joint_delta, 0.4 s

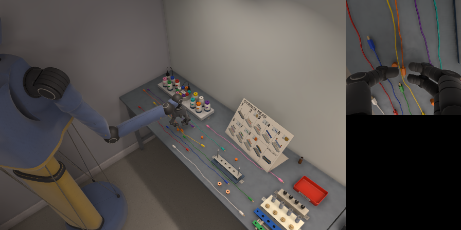R joints 12 7 58 95 -21 -109 23, 496 -749 48, 0 0 -100, 50 -87 0, 19, tips 0 -21 158, 15 20 160, -15 20 160. Torso joints 926. Base. Camera -709 -1126 1402, 67 24 -70, 23 -97 -10

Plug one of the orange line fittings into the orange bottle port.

R500499504496494505487501t500500500i500500500m500500500 B500500500
